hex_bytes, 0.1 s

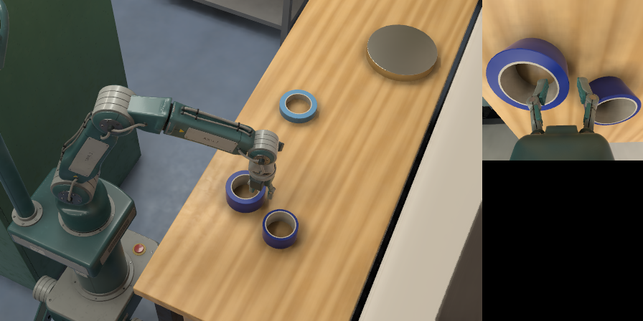R 65 1521 960, 1 100 0, 91 -1 -42, 40. Base. Camera 1570, 1 82 57, 100 -1 0

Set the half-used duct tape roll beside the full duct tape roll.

7A383C730800800800869800800800
